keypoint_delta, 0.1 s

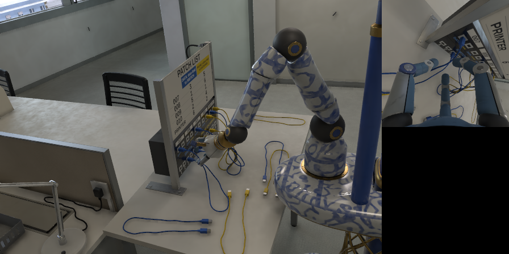R -49 745 1154, -53 65 55, 42 -37 83, 34, tips 0 -25 146, 22 12 147, -22 13 147. Base. Camera 938, -6 47 88, 99 12 0

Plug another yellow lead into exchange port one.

R497527456525501536553497527i500500500m499500500 B500500500
